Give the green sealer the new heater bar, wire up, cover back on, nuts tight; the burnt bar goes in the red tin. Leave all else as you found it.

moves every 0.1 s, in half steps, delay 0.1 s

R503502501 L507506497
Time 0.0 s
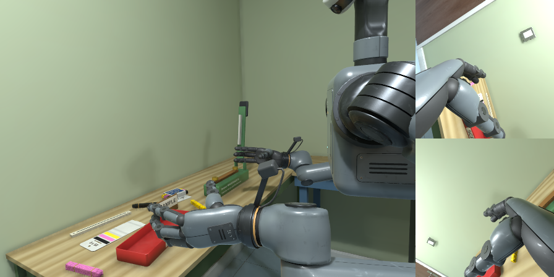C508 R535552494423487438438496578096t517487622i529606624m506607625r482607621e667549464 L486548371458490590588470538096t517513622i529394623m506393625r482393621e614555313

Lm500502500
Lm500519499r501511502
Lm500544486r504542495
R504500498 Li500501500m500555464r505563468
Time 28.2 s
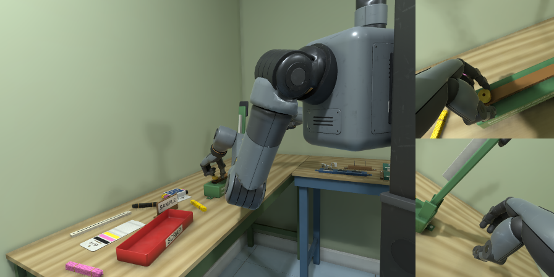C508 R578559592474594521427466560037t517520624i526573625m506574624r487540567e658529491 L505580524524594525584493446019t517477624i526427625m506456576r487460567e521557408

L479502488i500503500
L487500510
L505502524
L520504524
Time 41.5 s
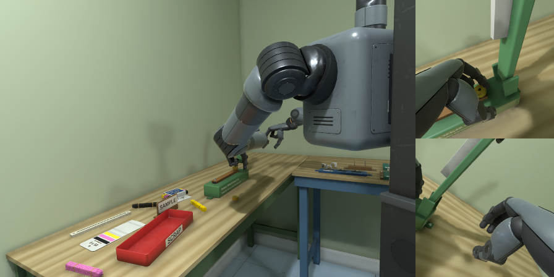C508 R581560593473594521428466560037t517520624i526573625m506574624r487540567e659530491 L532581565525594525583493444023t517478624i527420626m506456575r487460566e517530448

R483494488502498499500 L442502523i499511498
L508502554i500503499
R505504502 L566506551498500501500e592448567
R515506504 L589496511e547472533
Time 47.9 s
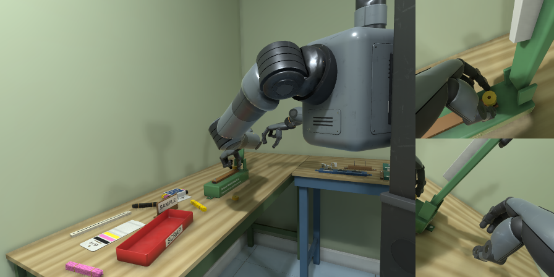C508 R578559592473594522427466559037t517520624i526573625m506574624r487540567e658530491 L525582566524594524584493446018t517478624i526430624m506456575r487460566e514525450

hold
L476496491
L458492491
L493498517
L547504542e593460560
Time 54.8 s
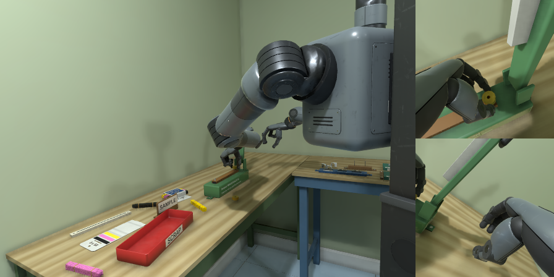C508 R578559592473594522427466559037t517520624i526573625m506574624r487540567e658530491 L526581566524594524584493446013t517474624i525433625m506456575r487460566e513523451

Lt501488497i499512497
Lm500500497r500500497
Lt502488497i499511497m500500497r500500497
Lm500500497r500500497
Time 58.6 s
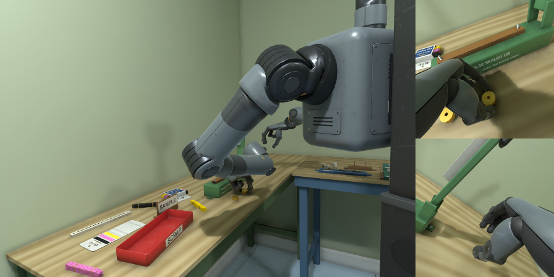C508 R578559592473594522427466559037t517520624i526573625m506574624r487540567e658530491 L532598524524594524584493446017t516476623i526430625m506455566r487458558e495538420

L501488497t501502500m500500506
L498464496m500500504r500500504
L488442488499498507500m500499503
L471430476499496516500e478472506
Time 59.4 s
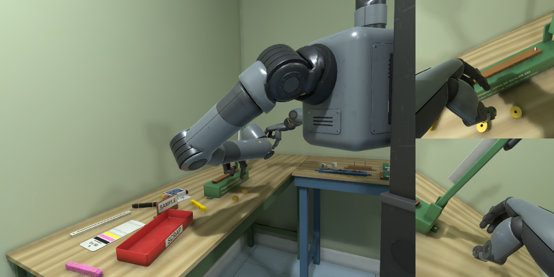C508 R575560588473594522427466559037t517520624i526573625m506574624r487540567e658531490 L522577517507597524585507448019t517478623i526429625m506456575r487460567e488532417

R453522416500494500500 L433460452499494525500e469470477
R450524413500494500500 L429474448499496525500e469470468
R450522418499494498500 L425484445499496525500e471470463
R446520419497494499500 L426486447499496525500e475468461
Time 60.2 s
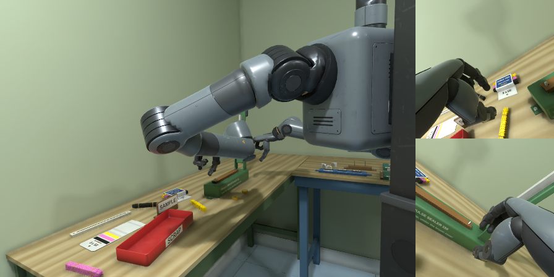C508 R552568555473595518421468552037t517520624i526573625m506574624r487540567e655545477 L490565495471593521581535454019t517478623i526429625m506456575r487460567e474517398

R416508449496494497500 L466494474499498512500
R417508451498494496500 L486498489
R416506458501494502500
R411506467504496509500e435486509
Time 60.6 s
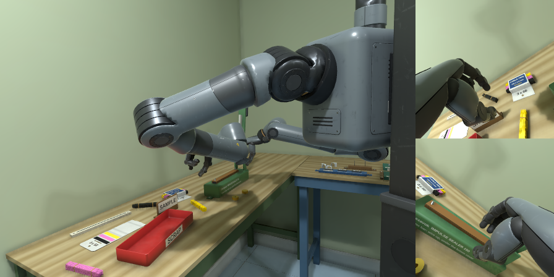C508 R533570545475596515418471549037t517520624i526573625m506574624r487540567e643546477 L483564491465592520579540454019t517478623i526429625m506456575r487460567e472512393

R416504478509498514500e450480515
R435502489509500514500e462478518
R460502495506500513500e471484514
R485500496503500507500e482488509
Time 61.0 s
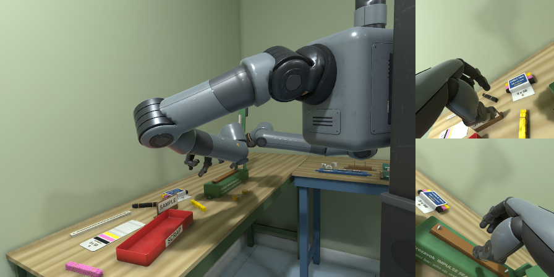C508 R517570541467592519420462547037t517520624i526573625m506574624r487540567e633544478 L483564491465592520579540455019t517478623i526429625m506456575r487460567e472512393

hold
hold
R504502498
Lt500501501i500498501
Lt500508502i501490502
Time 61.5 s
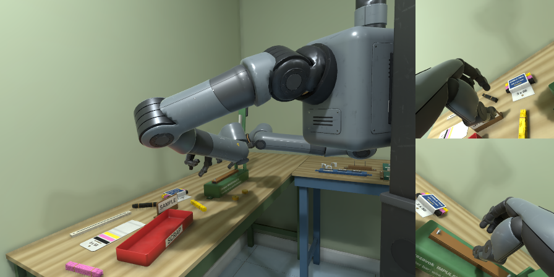C508 R516570541465592520421460547037t517520624i526573625m506574624r487540567e632544478 L483564491465592520579540454019t517479623i526429625m506456575r487460567e472512393

Lt500520502i502478502
Lt500528499i503471499
Lt500526497i502476497
hold
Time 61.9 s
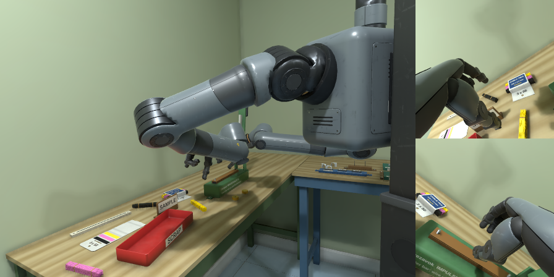C508 R516570541465592520421460547037t517520624i526573625m506574624r487540567e632544478 L483564491465592520579540454055t517501625i528403626m506456575r487460567e472512393

hold
hold
hold
R501506502497500493500e487474528 Lt500495502i499505501
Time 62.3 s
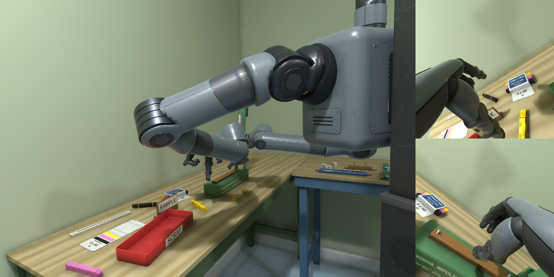C508 R516570541465592520421460547037t517520624i526573625m506574624r487540567e632544478 L483564491465592520579540454070t517513622i529396624m506456575r487460567e472512393

R499514507490500485500e479454545 Lt500490502i499511501
R499520516486502476500e465444548 Lt500488501i499510500
R499524521482502471500e448442540 Lt500489501i499507499
R499526521481502469500e433440532 Lt500492500i499507493
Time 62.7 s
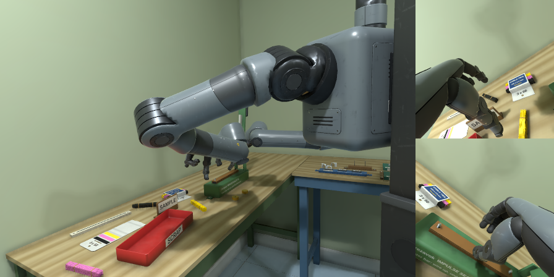C508 R516574544478597514417474550037t517520624i526573625m506574624r487540567e630537484 L483564491465592520579540454055t517503624i528408626m506456575r487460567e472512393

R499526516482500471500e425438520 Li499511487
R501526511486500476500 Lt500498496i499511485
R505526506489500481500 Lt500494492i499510490
R507526501493500490500 Lt500489484i499510495
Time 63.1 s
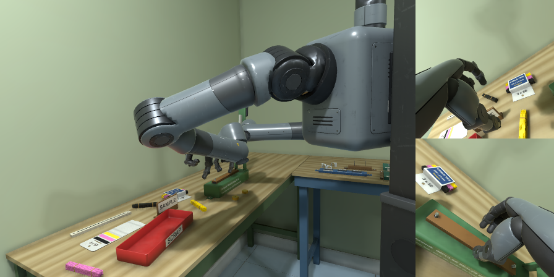C508 R516580548498600502415497552037t517520624i526573625m506574624r487540567e618527488 L483564491465592520579540455040t517496623i527422611m506456575r487460567e472512393

R505522497498500496500 Lt500490486i499509499
R505518496 Lt500491491
R504514494 Lt500490497
R504508494 Lt500498499i500503499
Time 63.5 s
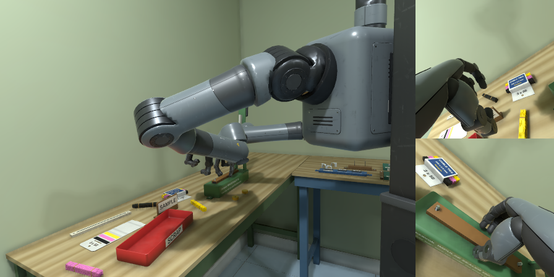C508 R516584548501600500415501552037t517520624i526573625m506574624r487540567e614525488 L483564491465592520579540454022t517483608i526431609m506456575r487460567e472512393

Lt500499500i500500499
Lt500498500i500499500
hold
Rt500503500i500497500m500498500 Lt500500499i500501500
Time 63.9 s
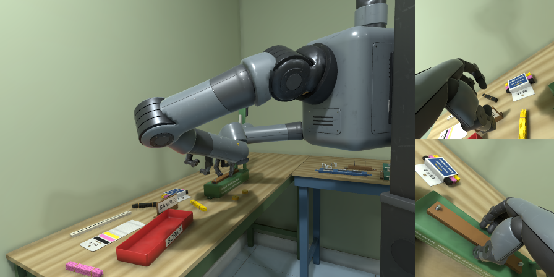C508 R516584548501600500415501552037t517520624i526573625m506574624r487540567e614525487 L483564491465592520579540455018t517479608i526432609m506456575r487460567e472512393

Rt500505500i500495500m500495500 Lt500498499i499504499m500500499r500500499
Lt500499500i500501500m500499500r500501500
R505506496t500505500i500495500m500495500 Lt500495500i500502499m500500499r500500499
Rt500505500i500495500m500495500 Lt500499501i500498501m500500501r500500501
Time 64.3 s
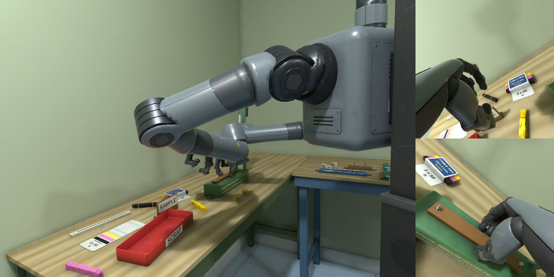C508 R516584548501600500415501552031t516522624i525568625m506569624r487540567e614525487 L483564491465592520579540455015t517476607i526434608m506456574r487460566e472512393

Rt500506500i500495500m500495500
Rt500506500i500495500m500495500 Lt500501500i500498501
Rt500507499i500495500m500495500
R505506496t501503499i500499500m500495500
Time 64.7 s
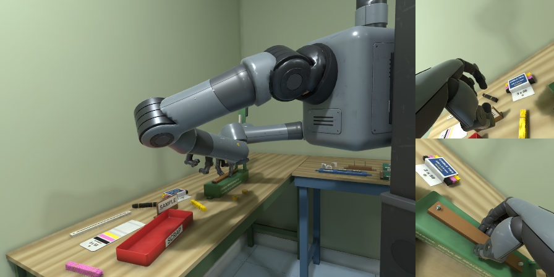C508 R516584548501600500415501552023t516524624i525563625m506563625r487540567e614525487 L483564491465591520579540455015t517475608i526432609m506456575r487460567e472512393

Rt501505499i500499500m500499500
Rt501510498i500497499m500499499r500500498
Rt501514497i500495498m500497498r500500497
Rt501514497m500496498
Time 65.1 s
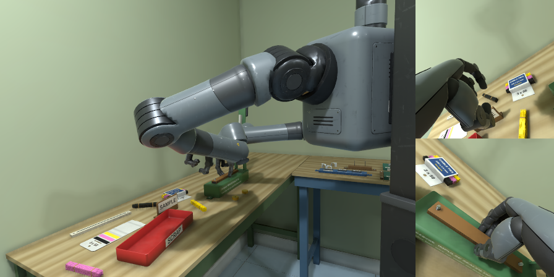C508 R516584548501600500415501552022t516525624i525562625m506563625r487540566e614525487 L483564491465592520579540455015t517475607i526432609m506456575r487460567e472512393

Ri500494498m500495498r500500497
Rr500500497
Rr500500497
hold
R505500496r500500497
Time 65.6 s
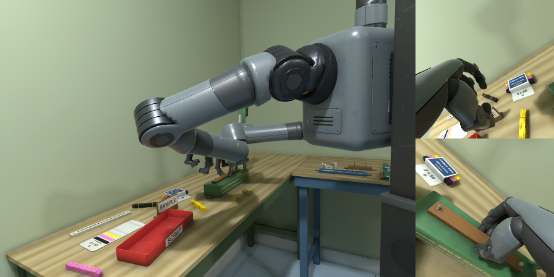C508 R516584548501600500415501552021t516525624i525562624m506562624r487540561e614525487 L483564491465592520579540455015t517475607i526432609m506456575r487460567e472512393

R505496496
R505490496
R505480496r500501498
R505474496500500500500
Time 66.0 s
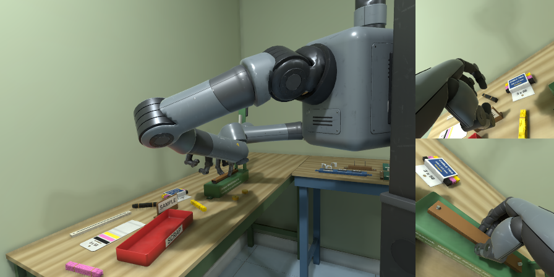C508 R516584548501600500415501552021t516525624i525562624m506562624r487540559e614525488 L483564491465592520579540454015t517475607i526432609m506456575r487460567e472512393

R505482496
R505494496r500501499
hold
hold
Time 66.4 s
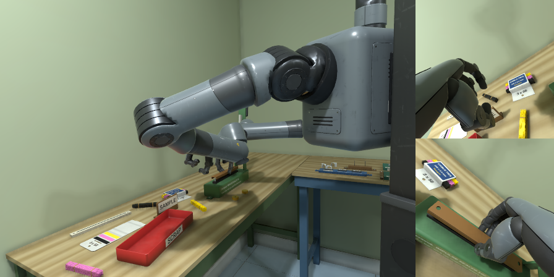C508 R516580548501600500415501553021t516526624i525562624m506563624r487541557e615525488 L483564491465592520579540455015t517475607i526432609m506456575r487460567e472512393

R502482495
R505466496501500502500
R520468491504500509500
R538478482510500515500
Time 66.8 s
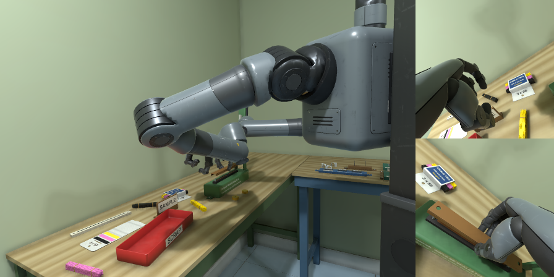C508 R516577548501600500415501552021t516526624i525562624m506563624r487542557e616524489 L483564491465592520579540454015t517475607i526432609m506456575r487460567e472512393

R558480477516498524500
R573478476518498529500 L505500502
R589480491516500528500 L518502518
R599482513513502523500 L531506541
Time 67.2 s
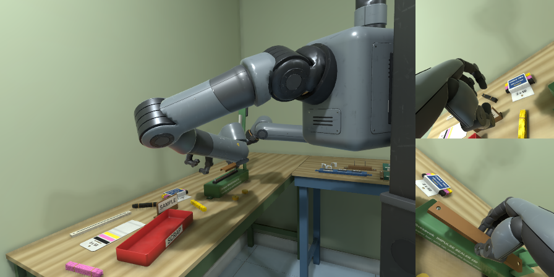C508 R528571545482598511416479551021t516526624i525562624m506563624r487542557e636535487 L484564492465592520579540455015t517475607i526432609m506456575r487460567e472512393

R600490534509504514500 L544508565
R598494548503504507500 L556512580
R593494556503504505500e555474514 L560512584e547540604
R588494560503506505500e545468516 L560512584e551528602
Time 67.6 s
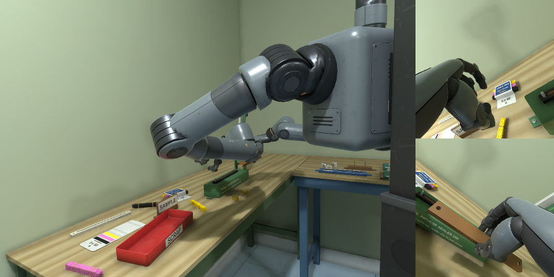C508 R548568553473595517420468551021t516526624i525562624m506563624r487542557e656539484 L493566506465592520579540454015t517476607i526432609m506456575r487460567e478521407

R579492569502506504500 L560510584
R569494576501506502500 L559512583500502500500
R560492584502506499500 L559512583
R553492588500506500500 L559512583
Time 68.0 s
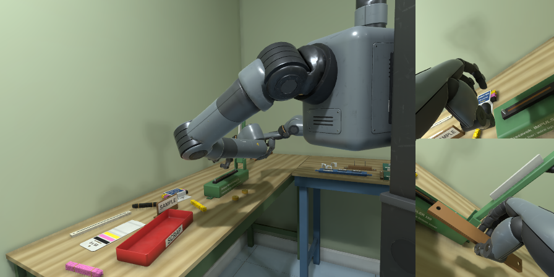C508 R563567567471594519423465554021t516526624i525562624m506563624r487542557e666532486 L504568523465591520579541454015t517476607i526432609m506456575r487460567e489527426

R551490589500506500500 L559512583e578496585
R552490586500506500500 L558512581e583488580
R544490570500504500500 L547510566
R533492551 L537508549
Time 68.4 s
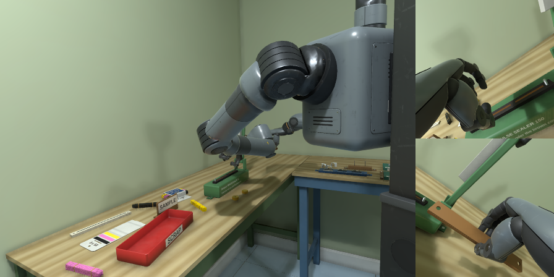C508 R574565587472594520426466557021t516526624i525562624m506563624r487542557e664523493 L516570542464591520579541454015t517476607i526432609m506456575r487460567e504527443

R517496523501502497500 L519504522
hold
Rt503512498r500501500
hold
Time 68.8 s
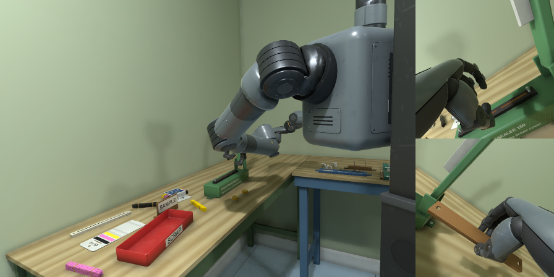C508 R578564595473594521426466558021t516526624i525562624m506563624r487542557e662520496 L521571549464591520579541454015t517476607i526432609m506456575r487460567e512526448

hold
hold
R502502495
R502502495
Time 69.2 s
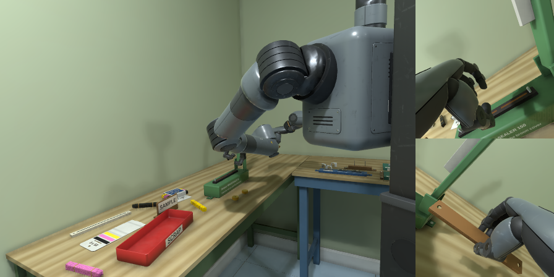C508 R578564595473594521426466558021t517526624i525563625m506562624r486543557e662520496 L521571549465591521579541454015t517476607i526432609m506456575r487460567e512526448

Rt500512497m500495497
hold
hold
L496506495497496495500
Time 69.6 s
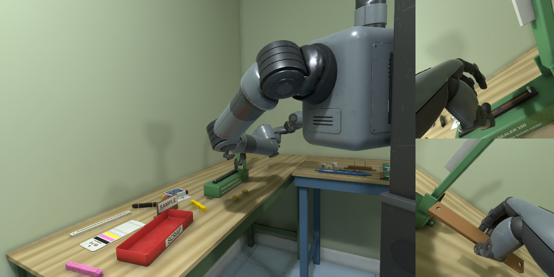C508 R578564595473594521426466558021t516526624i525563625m506562624r486543557e662520496 L521571549465591521579541454015t517476607i526432609m506456575r487460567e512526448

L490512494494492487500
L485518492491490480500
L482520491489488477500
L480522490488486475500
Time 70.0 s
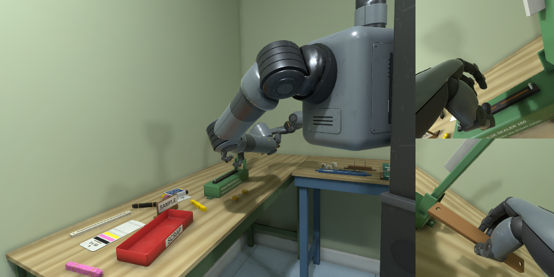C508 R578564595473594521426466558021t516526624i525563625m506563624r486543557e662520496 L518574548474595514585530457015t517476607i526432609m506456575r487460567e512527448

L480524492489486477500
L480526492489486477500
L481526489489486477500
L484526490491488480500
